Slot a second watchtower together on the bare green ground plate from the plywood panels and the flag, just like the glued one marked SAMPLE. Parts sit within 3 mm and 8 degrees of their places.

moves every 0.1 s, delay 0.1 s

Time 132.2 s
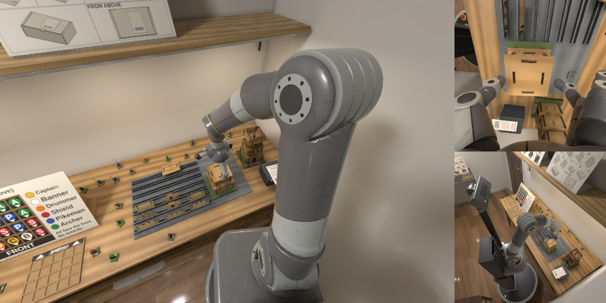C550 R489663361499600500459499591098t500438675i530623659m500560678r470625657e530528298

R458496485t500506500m500493500
R449506482t500512500m500487500
R446513480m500488500
R446515480t500508500m500488500
R446516479500500500500t500508500m500488500
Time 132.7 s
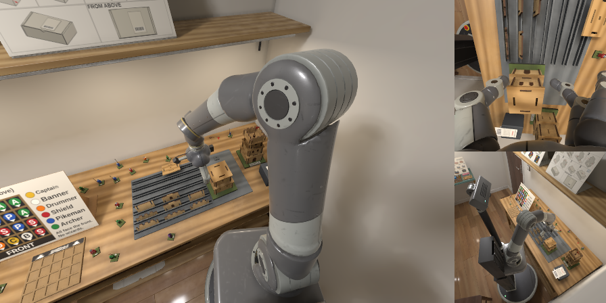C550 R466661353500600501459499591080t500447676i530625657m500549678r470625657e522530300

R446516479t500511500m500488500
R446515480500501501500t500511500m500488500
R446515480t500512500m500488500
R446515480t500512500m500488500
R446515480t500512500m500488500
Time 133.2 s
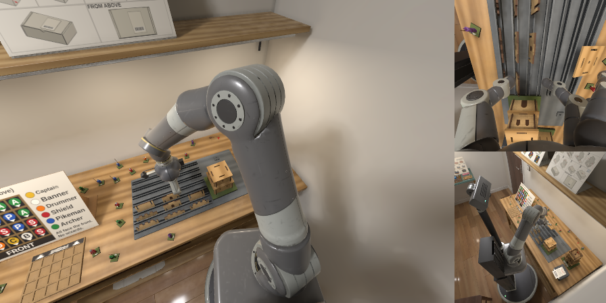C550 R436670342500600500460500592050t500459676i530625657m500532678r470625657e504538308

R447515480t500512500m500489500
R448514480t500512500m500495500
R452514482500500501500t500504500
R459514484t500506498i500497503m500489496r500498501
R469514489t500504500i500500501m500498500r500500499
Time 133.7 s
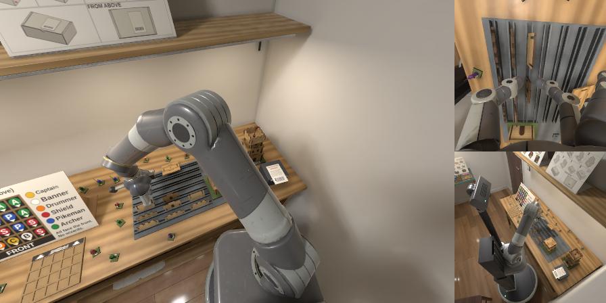C550 R407679331501600500460500592021t500475676i530625657m500520678r470625657e484551310

R482514494t500506498i500498502m500491497r500499500
R492512497t500499501i500501499m500504502r500502498e493510504
R498506499t500501500m500498500r500501500
Rt500507498i500499501m500490496r500498502
Rt500499501i500503497m500502501r500500501
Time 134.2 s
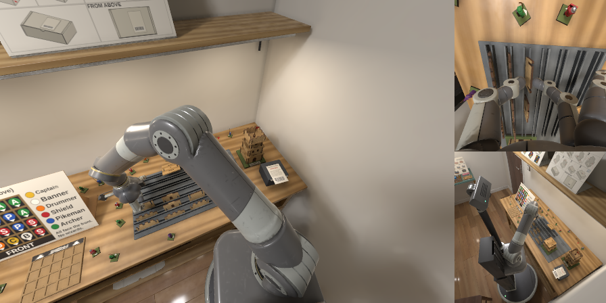C550 R397685327500600500460500592012t500479675i530622660m500514677r470624657e476558310

R501500500500501500500t500500501m500506502
hold
Ri500504496r500501499
R500502500
R500509500i500505496
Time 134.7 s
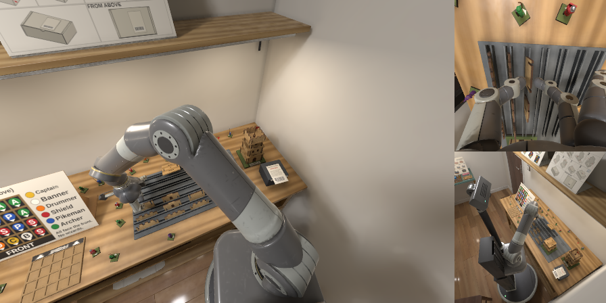C550 R397685327500600500461500592014t500480676i530621660m500517678r470624657e476558310

R500515500i500503497
R500515501i500503497
R501511500i500501499
R502505497
R502500495t500505500m500495500
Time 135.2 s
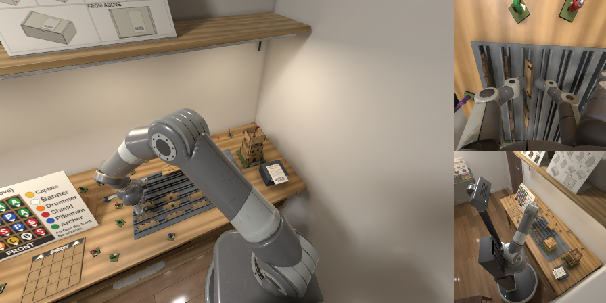C550 R397691327500600500461500592015t500480676i530625657m500518678r470625657e474561312

R502499495
R502499496m500495500
Rt500505500m500495500
Rt500505500m500495500
Rm500495500
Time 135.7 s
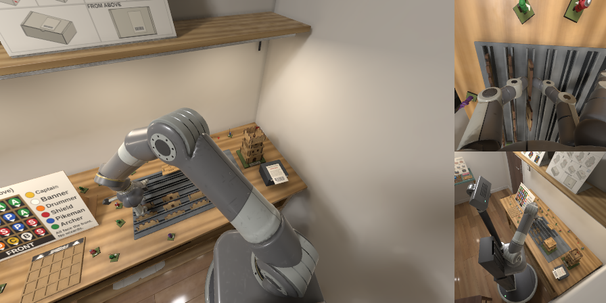C550 R398691325500600500461500592006t500484676i530625657m500513678r470625657e474560311

Rt500501499i500499501m500496498r500499501
R500496500t500506497i500495504m500489494r500495504
R500487500t500511495i500493506m500482491r500493506
R505476501t500513494i500493506m500481490r500492506
R515466504i500492506m500481491r500492506
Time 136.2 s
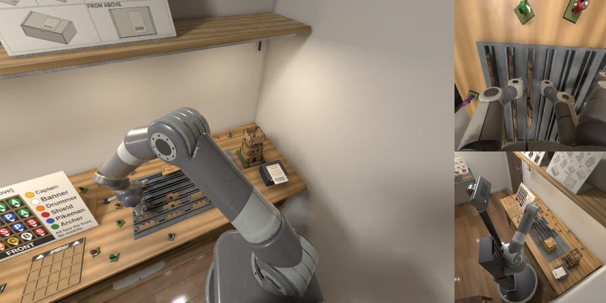C550 R398689325500600500461500592000t500487676i530621660m500510678r470621660e475559310

R528464508501500500500i500492506r500492506
R541470512i500492506r500492505
R550477515501499500500i500492505r500492505
R553480516501499500500i500492505r500492505
R554481515501500500500i500492505r500492505
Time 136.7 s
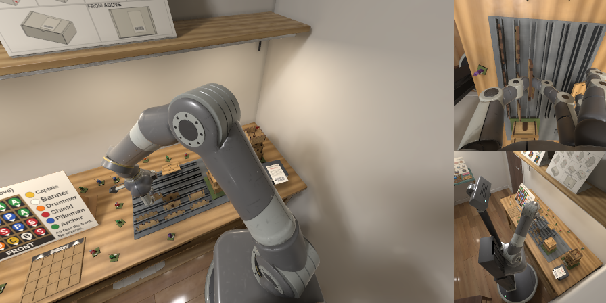C550 R416672330499600502460497592000t500487675i530610669m500510677r470609669e492543306

R553482516501500500500i500492504r500492505
R553482516501500499500r500491504
R553481516501499499500
R554481515501499500500i500495502r500495502
R554481515501500500500
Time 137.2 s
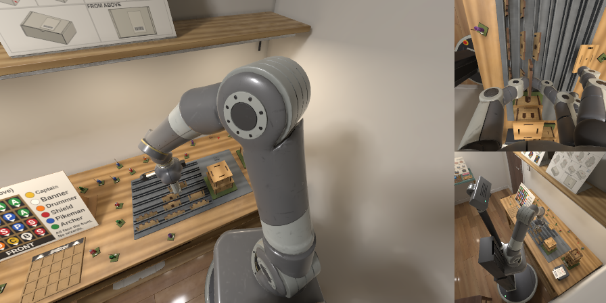C550 R445662339497600505459494591000t500487675i530599674m500510677r470596675e513531297

R553482516501500499500
R552482516501500499500
R552482516501500500500
R552482515501500500500
R547489514501500500500
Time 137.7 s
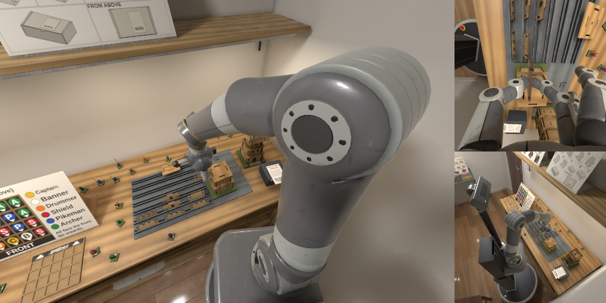C550 R475651348496600508459491591000t500487675i530595676m500510677r470594676e528524281

R536503511
R525514508
R512518504
R503515501501500499500
R500508500
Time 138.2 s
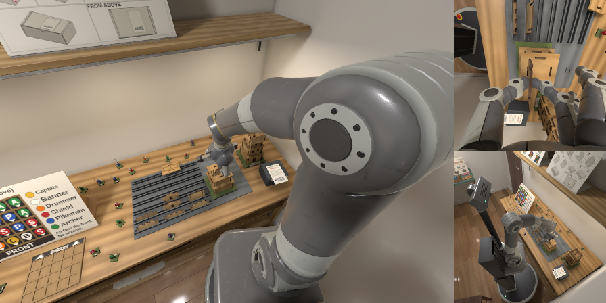C550 R492654353495600508459491591000t500487675i530595676m500510677r470594676e531523278

hold
hold
hold
hold
R500501500499500500500
R500503500
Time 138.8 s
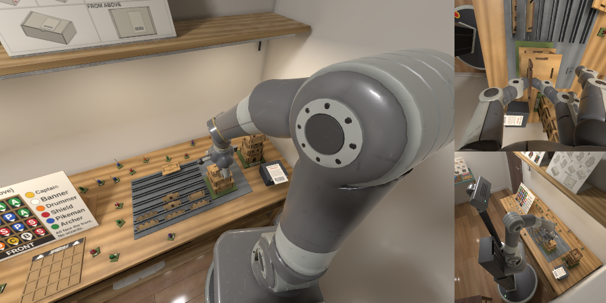C550 R492656353496600509458490590000t500487675i530595676m500510677r470594676e530523280

R501504500
R501504500
R500505500
R500505500
R500504500
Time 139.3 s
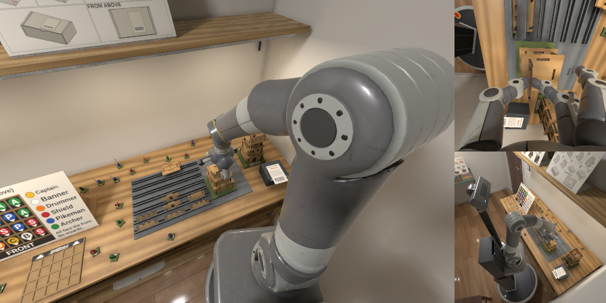C550 R493658353496600508459491591000t500487675i530595676m500510677r470594676e530524282

R500503500
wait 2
Rt500510496m500484493
Rt500504498m500493497
Rt500499500m500501500
Rt500498500m500502500
Rt500497500m500503500
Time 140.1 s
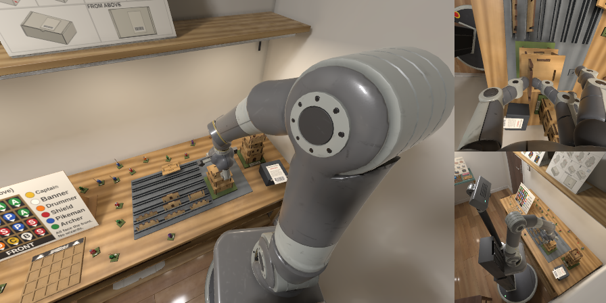C550 R493659353496600508459491591002t500486675i530595676m500511678r470594676e530524283

Rt500496500m500503500
Rt500494500i500512494m500505500r500513494
Rt500496500i500520489r500517491
Ri500520488r500517490
Ri500516489m500502500r500516489
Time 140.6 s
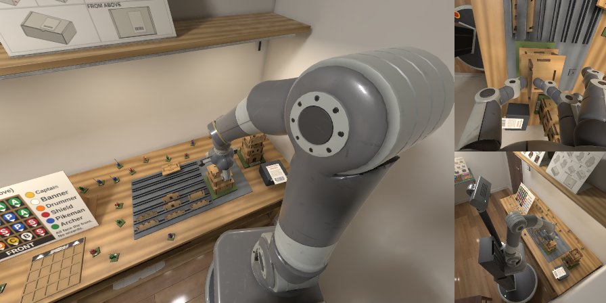C550 R493659353496600508459491591012t500481675i530605671m500516678r470604672e530524283

Ri500511491r500514489
Ri500508493r500511492
R500499500i500505496r500506495
R500490499
R499479499i500501499
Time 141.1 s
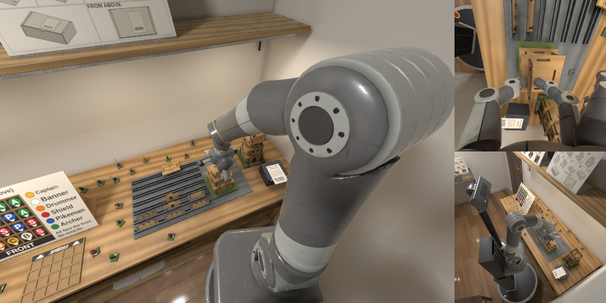C550 R493659353496600508459491591015t500480675i530624657m500518678r470624658e530524283

R488472496499500500500
R474471491498500499500
R459485487497501499500i500504496
R448505483496501498500i500505496
R448523483495501498500
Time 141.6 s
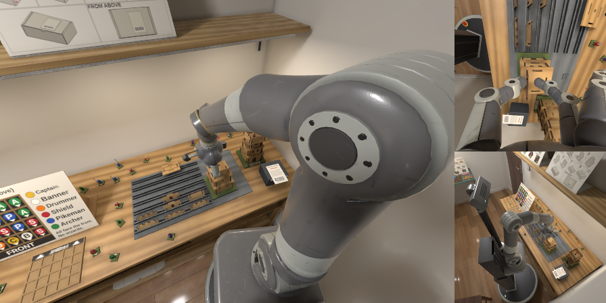C550 R479648348497600506460494591015t500480675i530621660m500518678r470624657e529523277

R453534485496501499500
R466544488498501500500i500501499
R480552492499500500500e479517542
R491552496
R496546498
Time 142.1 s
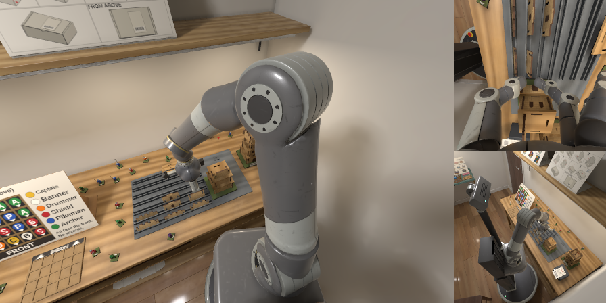C550 R460671341501600500460501592015t500480675i530625657m500518678r470624657e518531299

R499535499
R501525500
R501513500
R501504500500500501500
hold
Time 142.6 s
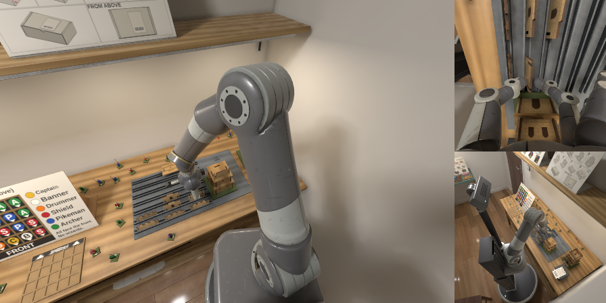C550 R459685341500600500460500592015t500480675i530625657m500518678r470624657e510537310

hold
R500507500
R500514500
R500516500
R500513500
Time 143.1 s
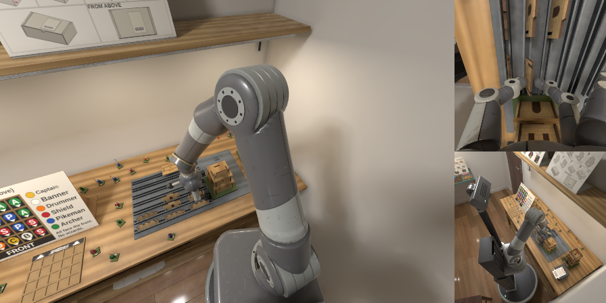C550 R459689341500600500460500592015t500480675i530625657m500518678r470624657e509539312

R502507498
R502501496t500503500m500497500
R502499495t500504500m500496500
R502499495m500496500
Rt500504500m500496500
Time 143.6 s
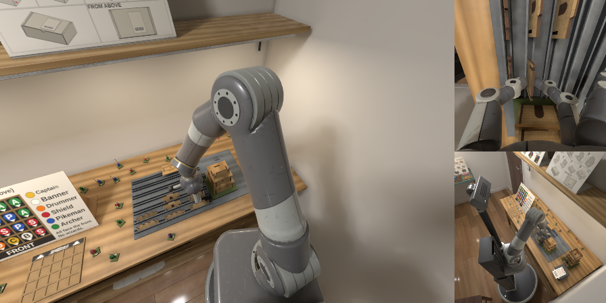C550 R460692340500600500460500592010t500483675i530625657m500515678r470624657e507540313

Rt500504500m500496500
Rm500496500
Rt500504500m500495500
R500498500t500501499i500499501m500496498
R500490500t500506497i500496504m500489495r500495504
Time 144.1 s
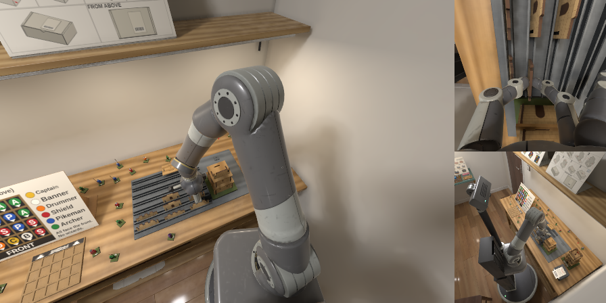C550 R460691339500600500460500592002t500486676i530625657m500512679r470624657e508540312

R500480500t500511495i500493506m500482491r500493506
R501466500t500512495i500491507m500482491r500492506
R502456501t500512495i500490508r500492506
R503449503i500493505m500482491r500492506
R504446505500500500500i500497502r500492505
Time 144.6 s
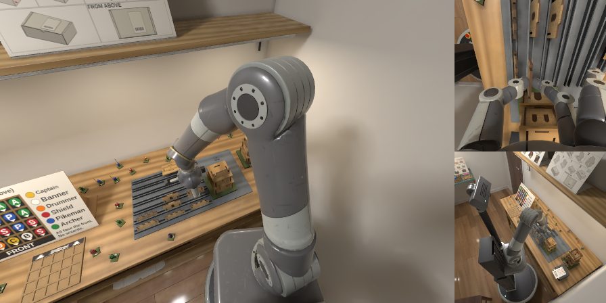C550 R460674339499600500460499592000t500487675i530611668m500510677r470615665e515533304

R508446509i500498501r500492505
R514450514501500500500i500497502r500492505
R523467525502499501500i500496503r500492505
R532486535502499501500i500496503r500492505
R536498540502499501500i500499501r500493504
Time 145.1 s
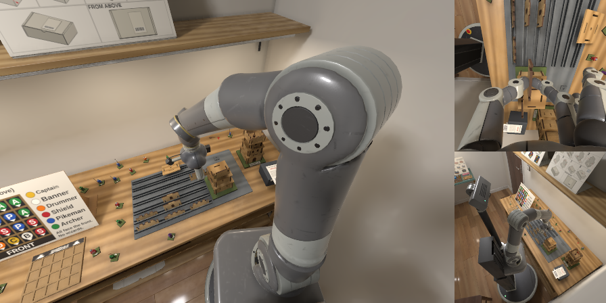C550 R469650349498600504459496591000t500487675i530607671m500510677r470603673e525525287

R535503539503499501500i500502499
R530505532503499501500
R524507525502500501500
R515511516502500500500
R507513507
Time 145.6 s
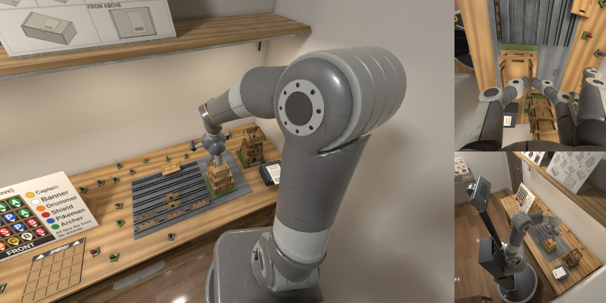C550 R484652366495600507458492590000t500487675i530608671m500510677r470597676e529526292

R501508501
R500502500
hold
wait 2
R500501499
R500502499501500500500
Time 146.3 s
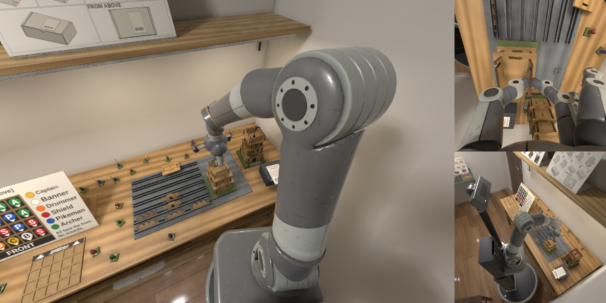C550 R486656368496600508458491590000t500487675i530608670m500510677r470597676e529527294

R500503500
R500504500
R500505500
R500505500
R500504500
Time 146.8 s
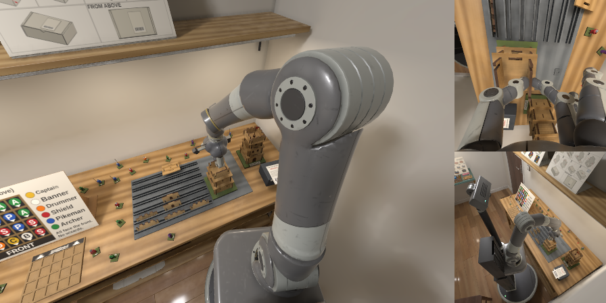C550 R486658367496600509458490590000t500487675i530608670m500510677r470597676e529527295

R500503500
R500502500
hold
hold
Rt500506498m500491497
Rt500499500m500499500
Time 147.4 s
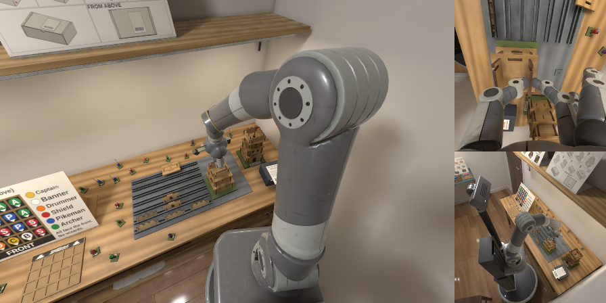C550 R486659367496599509458490590000t500487675i530608670m500510677r470597676e529528296

R500500500t500498500m500501500
Rt500497500m500502500
Rt500496500m500503500
Rm500504500
Ri500502499r500503498
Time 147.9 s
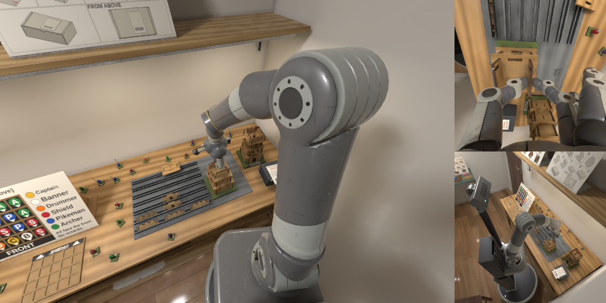C550 R486659367496600509458490590006t500484675i530608670m500513678r470597676e529528296

Rt500498500i500509493m500503500r500515491
Rt500498500i500508494m500503500r500517490
Rr500516490
Ri500513490r500514489
Rr500510491
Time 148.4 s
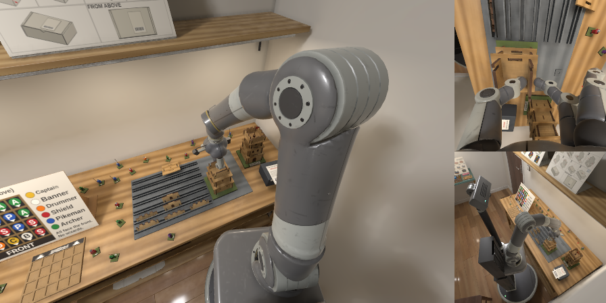C550 R486659367496599509458490590013t500481675i530613667m500518678r470615665e529528296

R500494500t500499500r500508494
R500485500
R497474498i500504496
R490465495499500500500i500503497
R477475489498501500500i500503497
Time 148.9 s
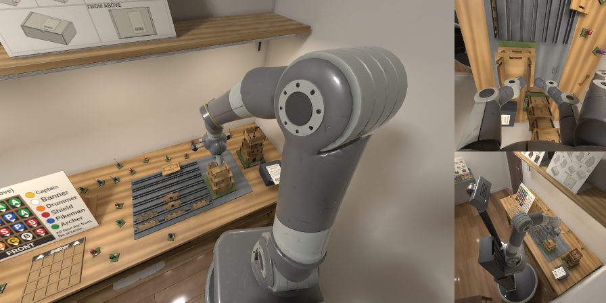C550 R485653367495599509458490590015t500480675i530622659m500518678r470624657e529526292

R463501483498501499500i500504496
R456522480498500499500
R454529480498500499500
R455530479498501499500
R456530479498501500500i500503497
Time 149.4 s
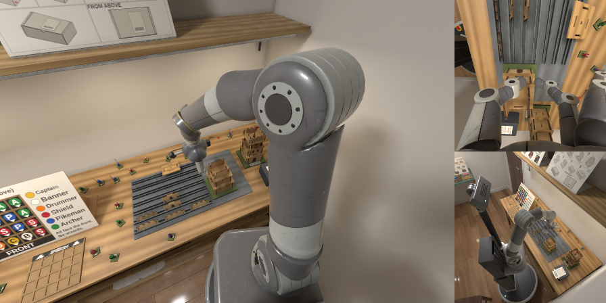C550 R463656357497600505459494591015t500480675i530622659m500518678r470624657e523528295

R456530479498500500500
R456529479498500500500i500504496
R457529479499500500500
R458529480499500500500
R463526482499500500500
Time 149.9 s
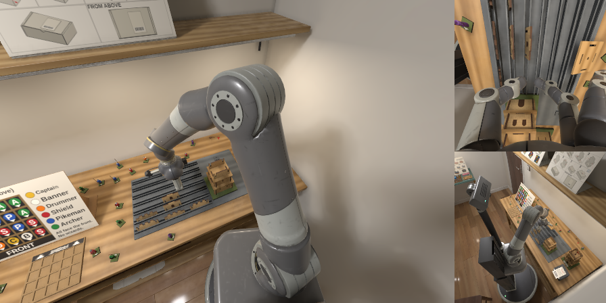C550 R439673345499600502460498592015t500480675i530622660m500518678r470624657e507537307

R470523485499501500500e476519512
R479520490
R489518495
R496512498
R499505499
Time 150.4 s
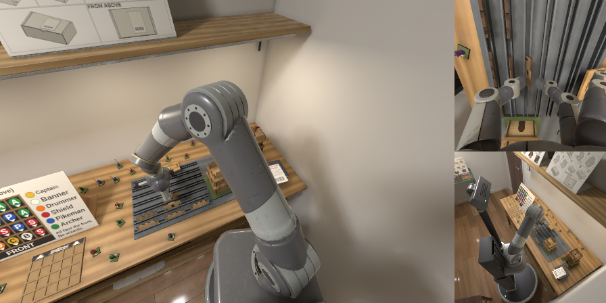C550 R426685339500600500461500592015t500480675i530622660m500518678r470624657e494547313

hold
hold
hold
R500507500499500500500
R500513500
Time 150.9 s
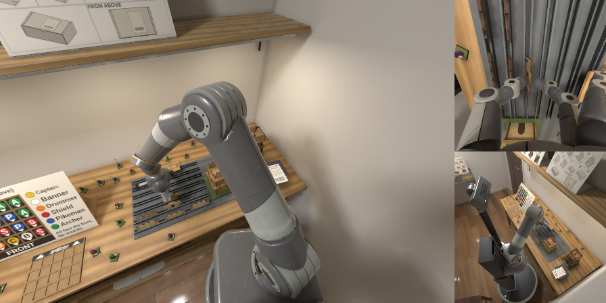C550 R426686339500600500461500592015t500480675i530622660m500518678r470624657e493548314

R500515501
R501513500
R501507498
R501501497t500503500i500503497m500496500
R502499496
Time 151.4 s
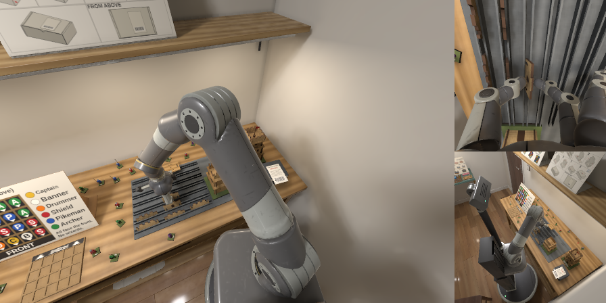C550 R426692338500600499461500592015t500480675i530622660m500518678r470624657e490551316

R502499497t500504500m500496500
Rt500503500m500496500
Rt500503500m500496500
Rt500503500m500496500
Rt500503501m500495500
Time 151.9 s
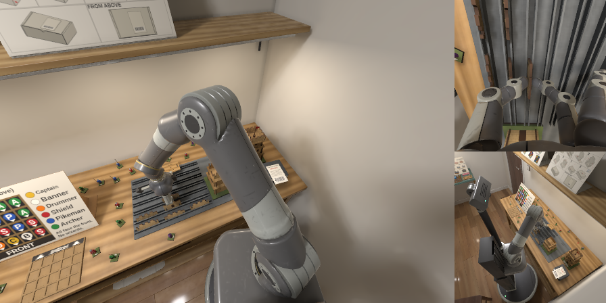C550 R427692338500600500461500592004t500485675i530621661m500512678r470624657e491550315

R500498500t500499501m500499500
R501489500t500504498i500503498m500492496r500498502
R503479500500502500500t500509495i500499501m500485492r500493506
R513472504501510499500t500513494i500494504m500481490r500493506
R524469508501519499500i500492506m500483492r500492506
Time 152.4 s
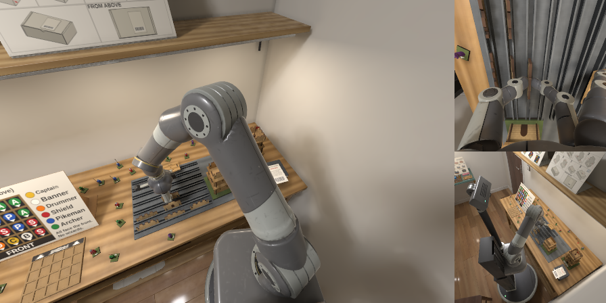C550 R427687338500600500462500593000t500486675i530622660m500509677r470622659e493548314

R531468510501524499500i500492506m500482492r500492506
R533469512502525499500i500492505r500492506
R533470511502526499500i500492505r500492505
R533471511502527499500i500492505r500492505
R533471511501527499500i500492505r500492505
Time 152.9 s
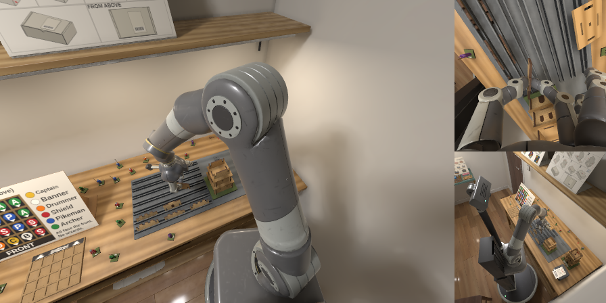C550 R443669343501600503506497600000t500486675i530609669m500509677r470610668e506535302

R533470512501526499500i500492505r500492505
R533470512501526498500i500493504r500492504
R533470512502526498500
R533470512502526499500
R533471511501526499500r500497501
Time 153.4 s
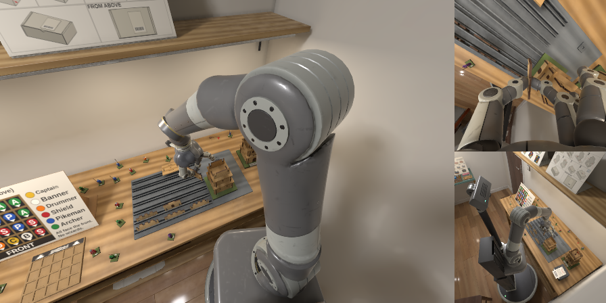C550 R464651351504600505559493581000t500486675i530598675m500509677r470597675e517527289

R532472511501526498500
R530476512501525498500
R526489510501521499500
R520503508501516499500
R511513504501509499500
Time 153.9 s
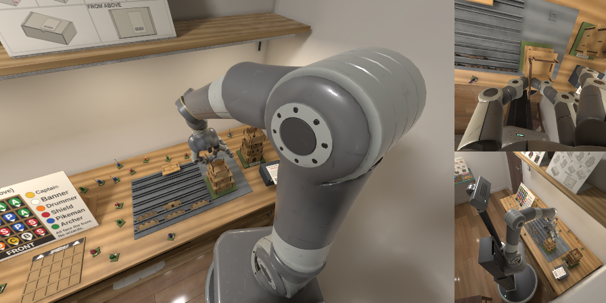C550 R480640356507600505588491546000t500486675i530598675m500509677r470595676e524524282

R504516502
R501510501500500499500
R500503500
hold
hold
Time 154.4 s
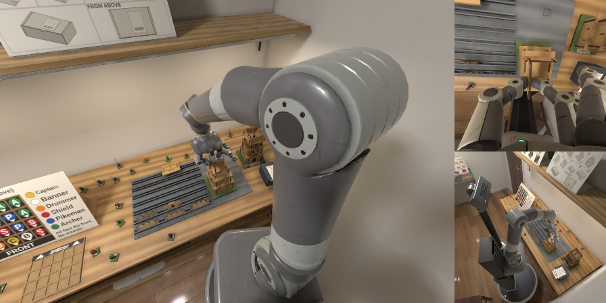C550 R482645357509599505590490542000t500486675i530598675m500509677r470595676e523525284

hold
R501501501500500501500
R501502501499500502500
R501503500
R501504500
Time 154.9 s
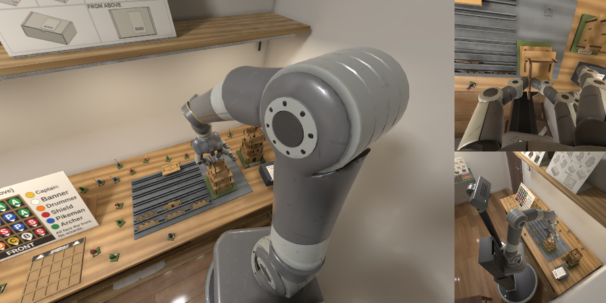C550 R482646357507600504590492542000t500486675i530598675m500509677r470595676e523525284

R500504500
R500504500
R500505500
R500505500
R500505500
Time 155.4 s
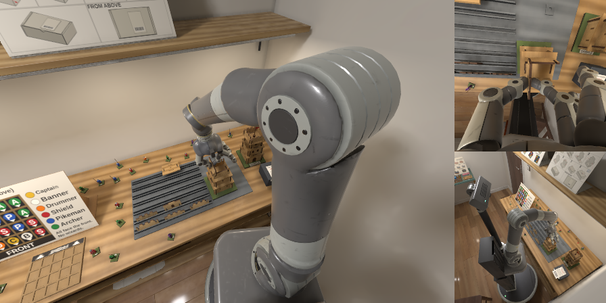C550 R482648357507600504590492542000t500486675i530598675m500509677r470595676e523525286

R500505500
R500505500
R500506500
R500506500
R500505500
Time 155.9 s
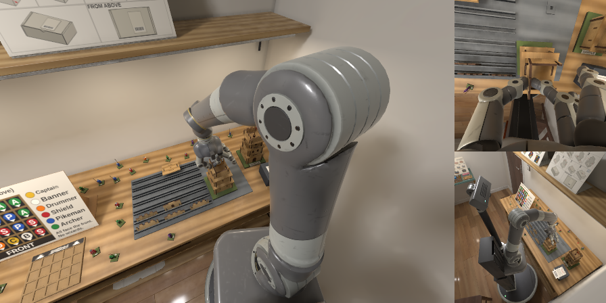C550 R482652357507600504590492542000t500486675i530598675m500509677r470595676e522526287

R500504500
R500505500
R500505500
R501505500
R501505500
